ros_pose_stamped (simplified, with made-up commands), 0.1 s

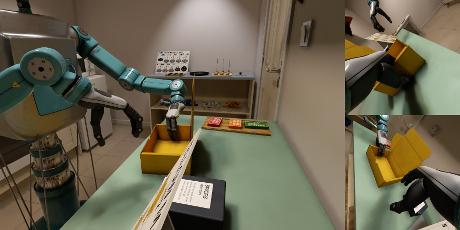R 516 -201 952, 8 7 -99, 74 67 10, 69, tips 15 5 124, 21 89 125, 4 89 125. L 569 114 817, 14 -23 -96, -5 97 -24, 5, tips 17 -39 123, 21 -60 125, 4 -58 125. Base. Camera 787 -606 1162, -28 90 -32, 96 29 -3
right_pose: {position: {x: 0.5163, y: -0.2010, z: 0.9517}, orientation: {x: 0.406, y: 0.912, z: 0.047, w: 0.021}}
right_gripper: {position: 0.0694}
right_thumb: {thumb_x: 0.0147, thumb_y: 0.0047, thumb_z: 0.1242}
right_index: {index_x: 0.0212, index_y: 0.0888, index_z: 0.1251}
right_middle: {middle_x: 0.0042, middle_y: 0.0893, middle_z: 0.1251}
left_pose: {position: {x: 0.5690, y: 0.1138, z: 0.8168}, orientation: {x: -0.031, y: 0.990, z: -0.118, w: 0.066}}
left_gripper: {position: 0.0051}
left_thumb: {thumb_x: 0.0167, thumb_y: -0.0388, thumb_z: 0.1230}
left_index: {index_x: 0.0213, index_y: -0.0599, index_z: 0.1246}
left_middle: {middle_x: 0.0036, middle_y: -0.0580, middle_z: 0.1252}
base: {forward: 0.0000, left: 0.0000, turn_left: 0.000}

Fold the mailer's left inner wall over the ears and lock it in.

right_pose: {position: {x: 0.5163, y: -0.2011, z: 0.9513}, orientation: {x: 0.406, y: 0.912, z: 0.047, w: 0.021}}
right_gripper: {position: 0.0695}
right_thumb: {thumb_x: 0.0148, thumb_y: 0.0049, thumb_z: 0.1242}
right_index: {index_x: 0.0211, index_y: 0.0879, index_z: 0.1253}
right_middle: {middle_x: 0.0043, middle_y: 0.0892, middle_z: 0.1252}
left_pose: {position: {x: 0.5681, y: 0.1142, z: 0.8170}, orientation: {x: 0.010, y: 0.991, z: -0.121, w: 0.061}}
left_gripper: {position: 0.0000}
left_thumb: {thumb_x: 0.0157, thumb_y: -0.0463, thumb_z: 0.1204}
left_index: {index_x: 0.0212, index_y: -0.0577, index_z: 0.1240}
left_middle: {middle_x: 0.0041, middle_y: -0.0511, middle_z: 0.1222}
